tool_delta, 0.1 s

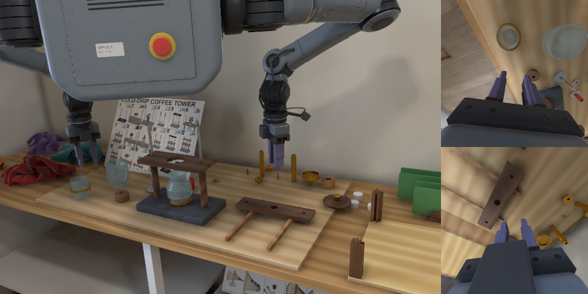R 137 450 1147, -1 100 -1, -25 1 97, 28. L -460 450 1248, 0 100 -1, 88 1 48, 35. Base. Camera 611, -2 33 95, 100 7 0

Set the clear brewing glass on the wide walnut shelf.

R500500515 L500500516 B500500500
